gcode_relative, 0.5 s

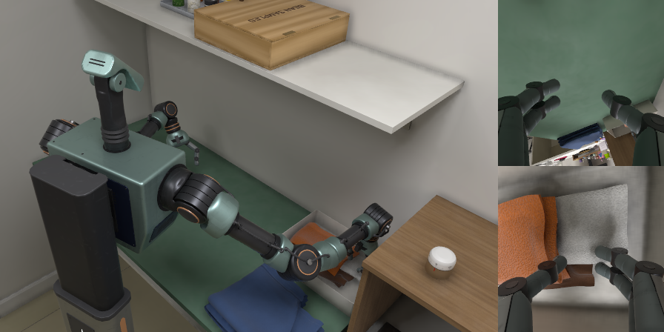R 501 -566 73, 11 14 -98, -33 -93 -17, 34, tips 0 -26 146, 12 25 147, -12 25 147. L 584 186 122, -11 -50 -86, 73 -62 27, 51, tips 0 34 145, 12 -33 147, -12 -34 147. Base. Camera -666 -780 1243, 71 39 -58, 51 -86 4

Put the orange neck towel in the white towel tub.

T1 G91 G1 X10.6 Y21.8 Z-0.7 A6.5 B-1.2 C0.8 S34.0
T2 G91 G1 X0.0 Y0.0 Z0.0 A0.0 B0.0 C0.0 S51.1
